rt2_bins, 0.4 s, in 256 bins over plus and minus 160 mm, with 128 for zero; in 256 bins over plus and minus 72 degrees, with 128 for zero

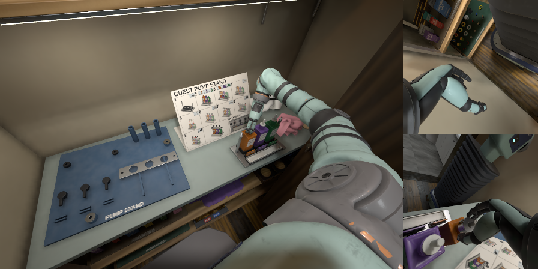R 381 -495 985, 1 0 -100, -44 90 0, 41, tips 13 12 105, 20 66 105, 5 66 105. L 24 325 612, -48 23 -85, -86 5 50, 39, tips 13 -4 104, 12 -75 105, 6 -36 62. Base. Head -31 46. Camera 75 -44 1483, 57 -36 -74, -52 -85 2

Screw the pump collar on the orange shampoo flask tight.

0 128 128 128 128 128 127 162 128 133 128 128 124 128 128 123 128 128 128 128 128 128 128 131 128 128 128 128 128 128 128 128 128 128 128 128 128 128
